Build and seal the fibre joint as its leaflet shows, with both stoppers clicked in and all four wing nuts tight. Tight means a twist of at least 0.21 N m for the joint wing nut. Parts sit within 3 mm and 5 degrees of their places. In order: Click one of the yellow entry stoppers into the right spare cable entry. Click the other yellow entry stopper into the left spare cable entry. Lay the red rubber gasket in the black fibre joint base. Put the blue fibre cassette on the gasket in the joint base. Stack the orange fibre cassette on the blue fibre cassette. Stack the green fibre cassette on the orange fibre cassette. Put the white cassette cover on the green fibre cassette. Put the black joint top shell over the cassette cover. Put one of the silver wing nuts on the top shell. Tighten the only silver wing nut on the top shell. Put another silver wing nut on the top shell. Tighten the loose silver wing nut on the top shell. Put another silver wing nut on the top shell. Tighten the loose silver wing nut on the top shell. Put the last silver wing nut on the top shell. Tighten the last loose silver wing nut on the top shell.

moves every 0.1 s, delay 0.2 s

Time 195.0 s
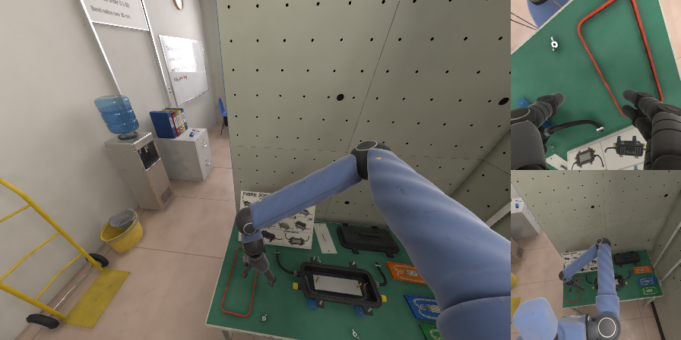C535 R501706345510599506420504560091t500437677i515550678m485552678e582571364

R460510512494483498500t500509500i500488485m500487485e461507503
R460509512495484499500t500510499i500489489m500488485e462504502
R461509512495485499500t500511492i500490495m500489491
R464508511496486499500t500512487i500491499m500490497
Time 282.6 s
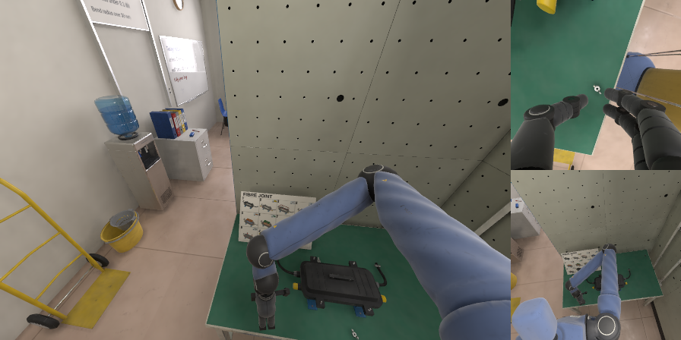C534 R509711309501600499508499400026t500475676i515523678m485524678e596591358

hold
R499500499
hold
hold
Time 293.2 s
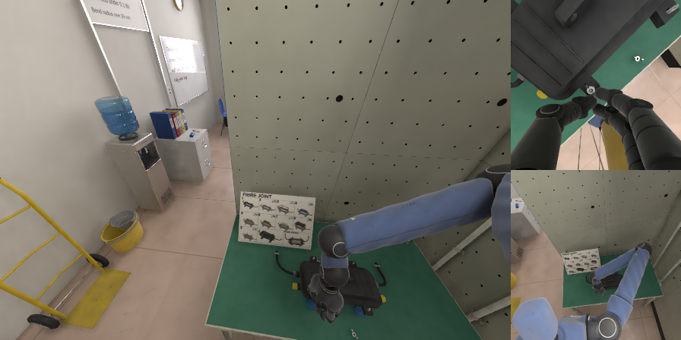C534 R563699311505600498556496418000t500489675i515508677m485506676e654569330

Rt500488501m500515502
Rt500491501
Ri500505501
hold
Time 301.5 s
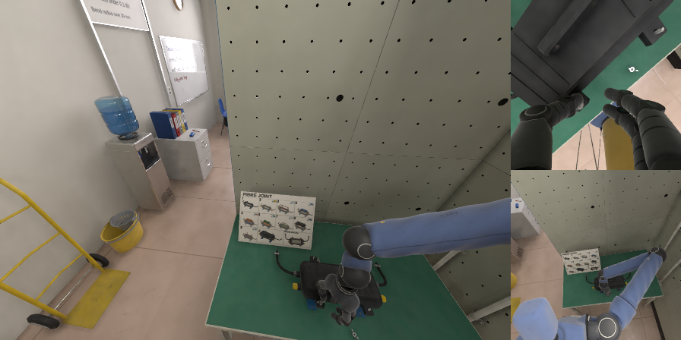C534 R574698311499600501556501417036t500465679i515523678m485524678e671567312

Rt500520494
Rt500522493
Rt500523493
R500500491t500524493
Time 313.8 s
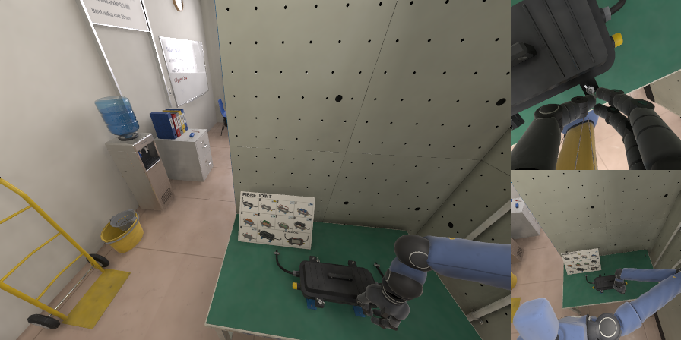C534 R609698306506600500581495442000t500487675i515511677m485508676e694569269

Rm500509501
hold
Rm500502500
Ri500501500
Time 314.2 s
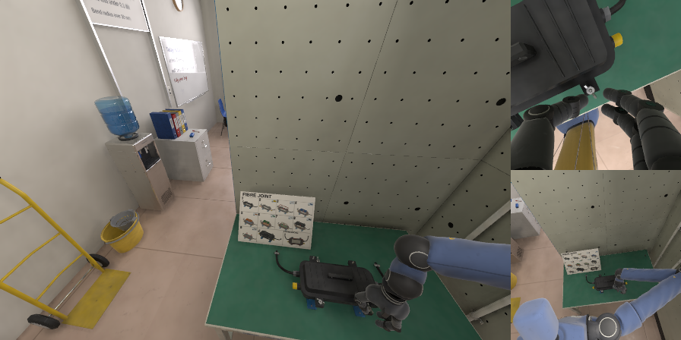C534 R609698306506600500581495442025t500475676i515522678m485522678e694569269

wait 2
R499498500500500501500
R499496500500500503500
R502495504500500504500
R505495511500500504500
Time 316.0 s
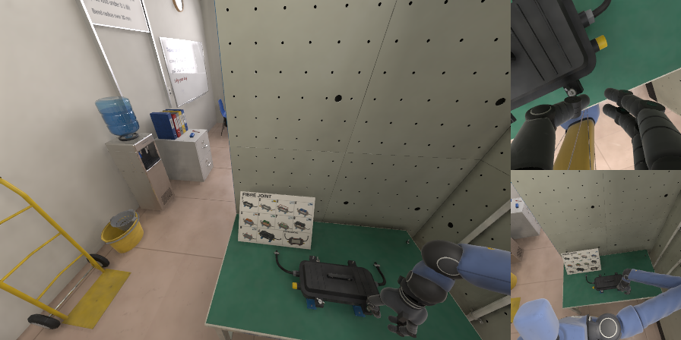C534 R615697303500600500581500441022t500479675i515523678m485523678e698566253

R488499517
R497499520t500494502
R506499518t500494502
R513499513t500494502
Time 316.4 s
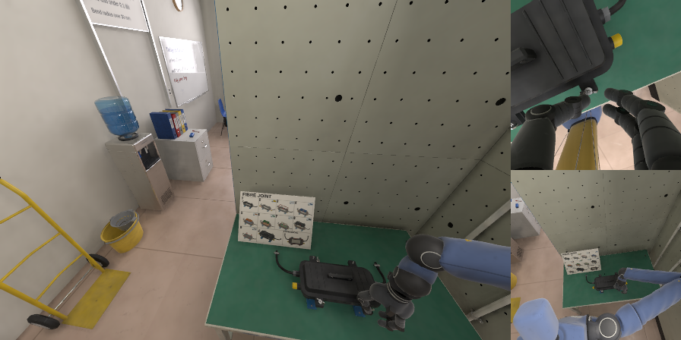C534 R611697308500600500581500442023t500478676i515523678m485523678e696567262

R518499506
R519498497
R516499488t500502499
R510499481t500504499
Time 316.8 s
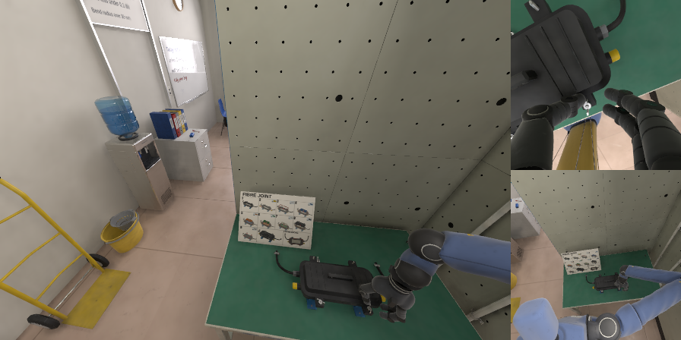C534 R617697311500600500581500442031t500470678i515523678m485523678e697566256

R501499479t500505499
R491499480t500506499
R483499485t500505499
R478499492t500503499e499500513
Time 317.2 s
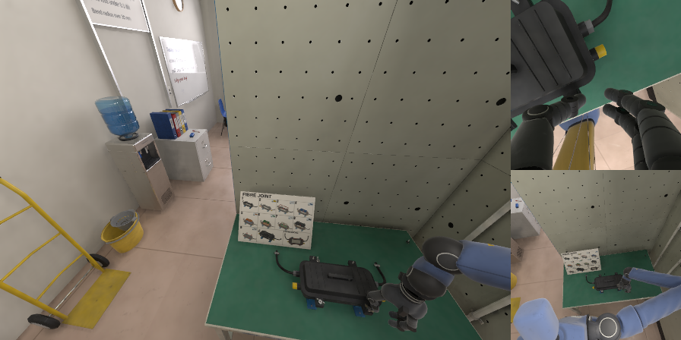C534 R619697304500600500581500441027t500474677i515523678m485523678e698567249

R478499501
R481499511t500498500
R488500517t500496501
R497500520t500495502
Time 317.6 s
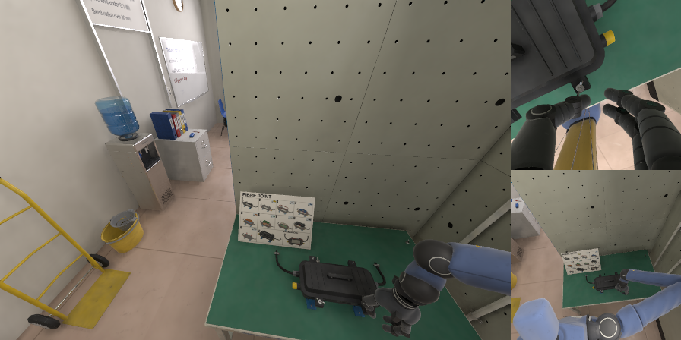C534 R611698304500600500581500442021t500480675i515523678m485523678e696567259

R506499518t500494502
R514499513t500494502
R518499505t500497501
R519499496
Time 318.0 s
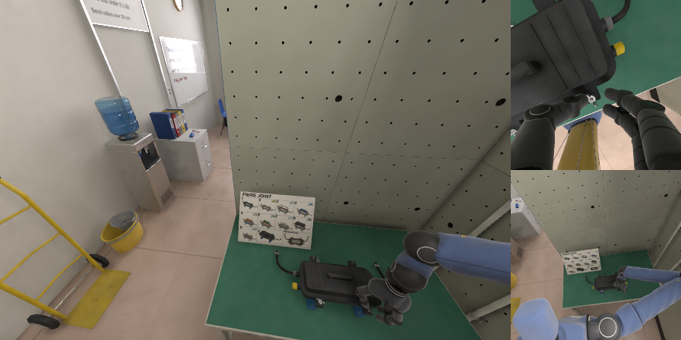C534 R614698311500600500581500442028t500473677i515523678m485523678e696567261

R516499488t500502499
R509499482t500503499
R500499479t500504499
R491499479t500505499
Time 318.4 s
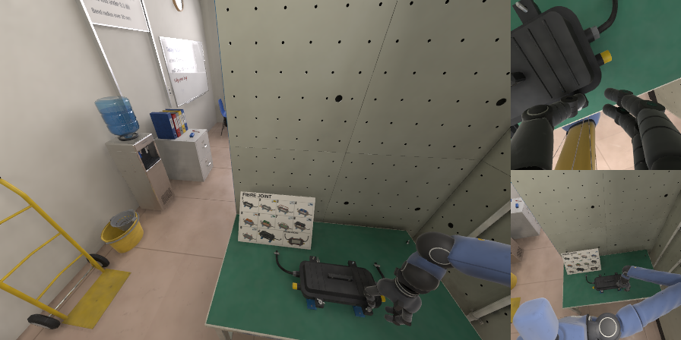C534 R620698308500600500581500442030t500471678i515523678m485523678e698567251

R484499485t500505499e500501501
R479499493e498500514
R478499503
R481499511t500498500
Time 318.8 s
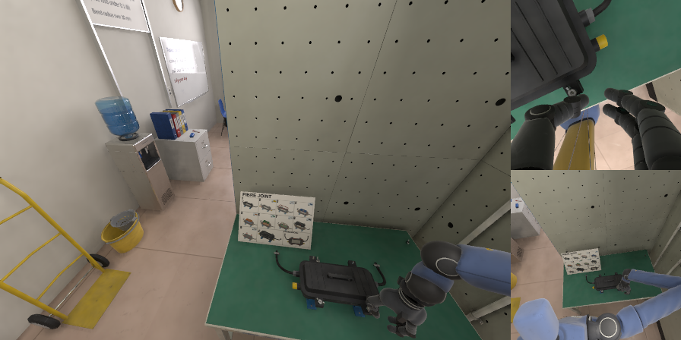C534 R615698303500600500581500441022t500478676i515523678m485523678e698567253

R488499517t500496501
R497499519t500495501
R506499518t500493502
R514499513t500494502
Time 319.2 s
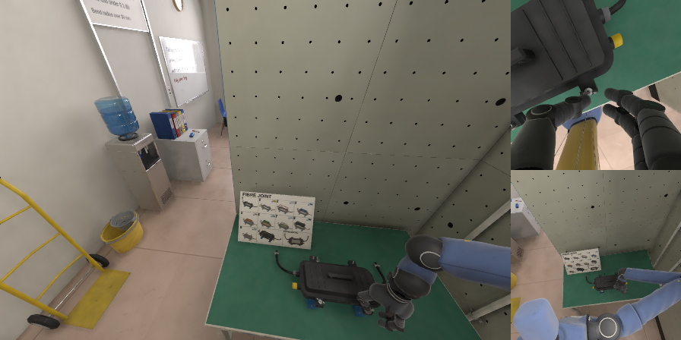C534 R611698309500600500581500442024t500477676i515523678m485523678e696567262

R518499505t500497501
R519499496
R516499488t500502499
R509499482t500504499
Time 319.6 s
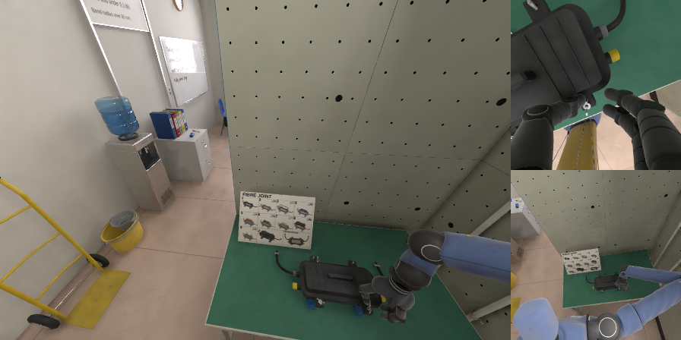C534 R618698311500600500581500442031t500470678i515523678m485523678e697567256

R500499479t500505499
R491499480t500505499e503499489
R484499485t500505499e500501501
R478499493e498502514
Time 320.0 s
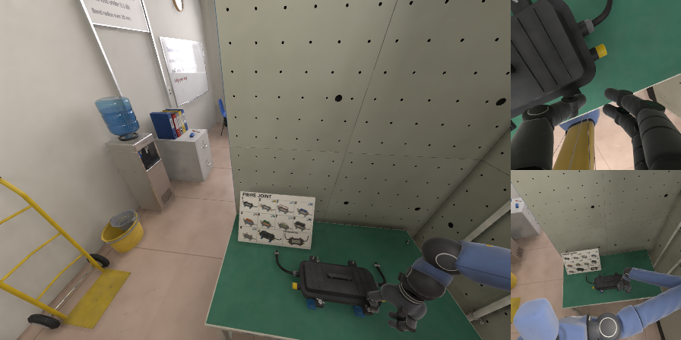C534 R619698304500600500581500441026t500474677i515523678m485523678e698566250

R478500502e496503522
R482500511e495502524
R489499517t500496501
R498499519t500494501
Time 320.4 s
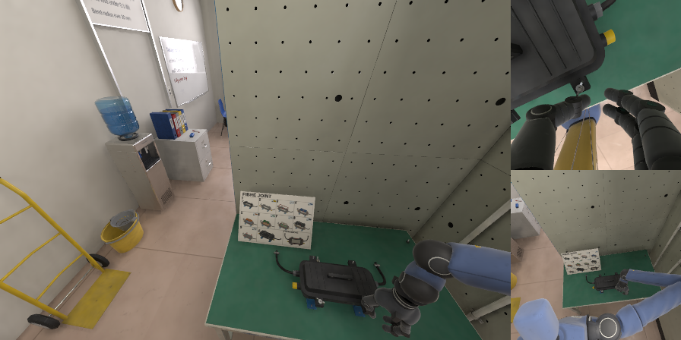C534 R612698304500600500581500442021t500480675i515523678m485523678e696567259

R506499517
R514499513t500494502
R513499507t500497501
R508498502
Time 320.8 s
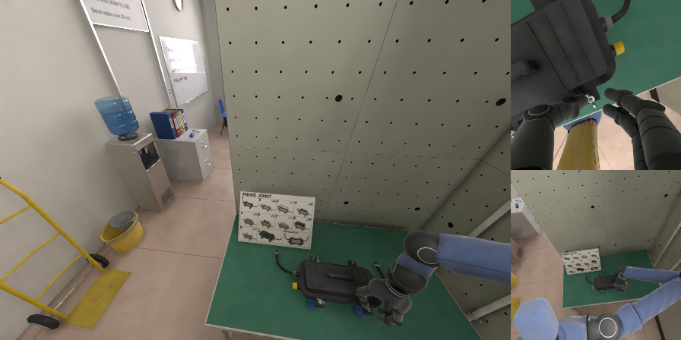C534 R615699311500600500581500442029t500472677i515523678m485523678e696567261

R501498500t500502500
Rt500504499
Rt500505499
Rt500505499
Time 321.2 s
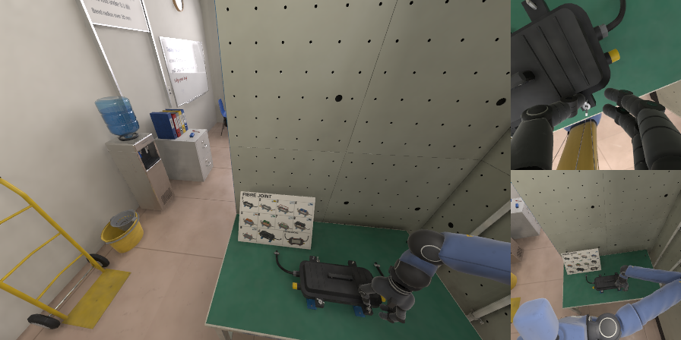C534 R615698312500600500581500442030t500471678i515523678m485523678e696567260

Rt500505499
R504499495t500506498
R512499489
R514498488t500506498
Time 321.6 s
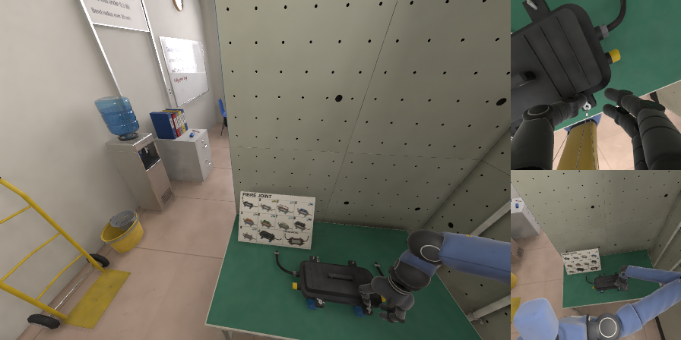C534 R616699311500600500581500442029t500472677i515523678m485523678e697567258

R509498491t500509498
Rt500514497
R502500496t500517496
Rt500519495
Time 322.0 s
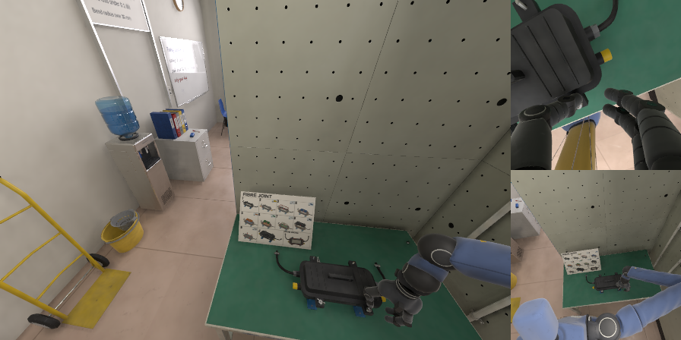C534 R619698309500600501581500442036t500465679i515523678m485523678e698566253

Rt500521494
Rt500522494
R502499494t500523493
R502499487t500524493
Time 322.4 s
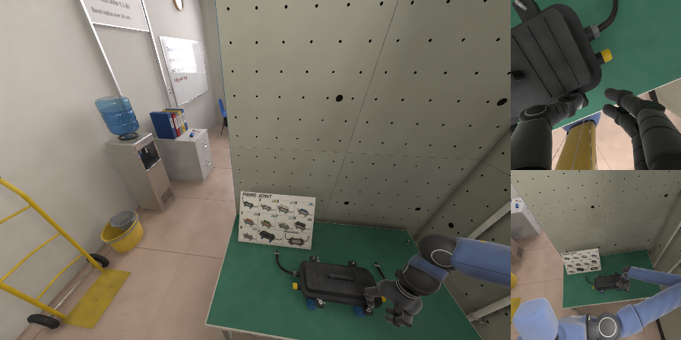C534 R619698309500600501581501442034t500467678i515523678m485523678e698566252

R502499482t500525492
R501499483t500526492
R500500485t500528491
Rt500529490
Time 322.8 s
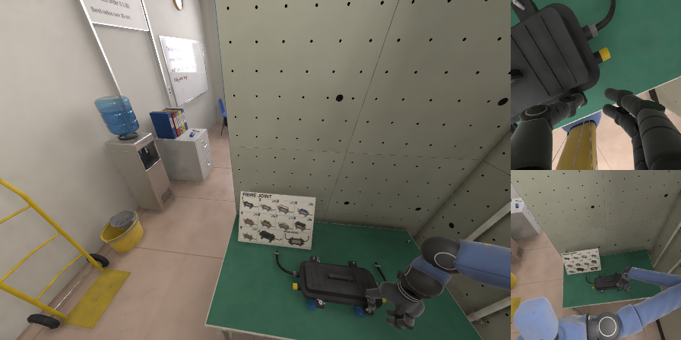C535 R619698307500600502580501440034t500467678i515523678m485523678e698566249

Rt500531489
Rt500532489
Rt500533488
Rt500534487
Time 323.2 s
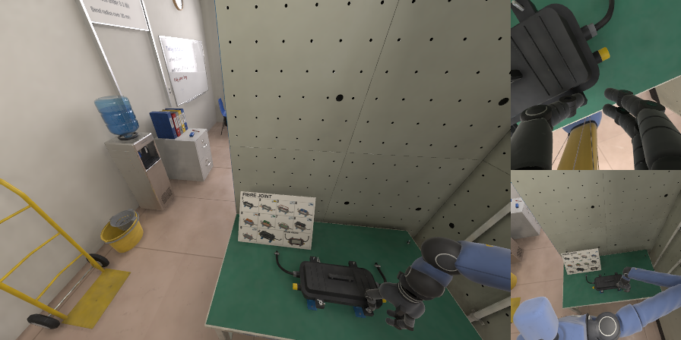C535 R619698307500600502580501439033t500468678i515523678m485523678e698566249

Rt500534486
Rt500535486
Rt500533486
Rt500503499
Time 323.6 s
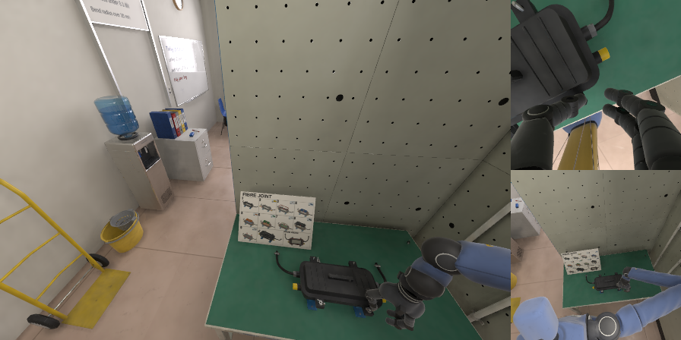C535 R620698305500600501580500440011t500490671i515523678m485523678e698566248

R499498503t500480509
R500499511t500475511
R498499515t500482507
R494498515e498496515
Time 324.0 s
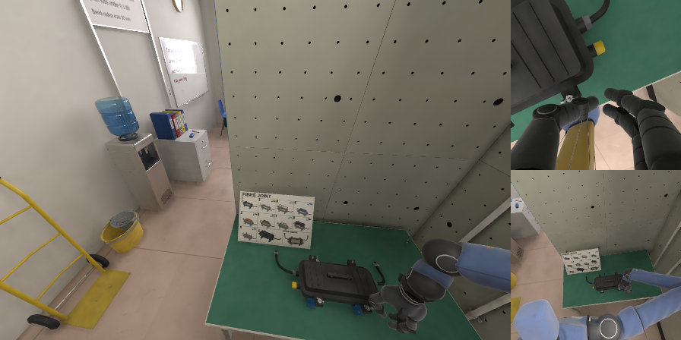C534 R620698307500600500581500442017t500484674i515523678m485523678e698567251

R491493512t500491503e498496513
R492487506t500494501e500496504
R496482502500501500500t500498500
R503477504500502500500
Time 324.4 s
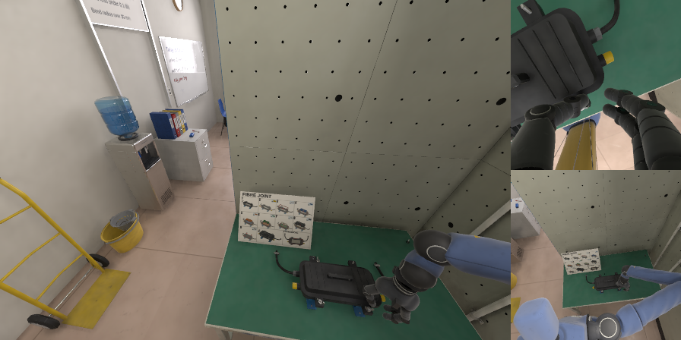C534 R617696311500600500581500442026t500475677i515523678m485523678e697565256

R515480512500504500500t500501500
R529488524500507500500
R541496533500510500500
R545502537500511500500
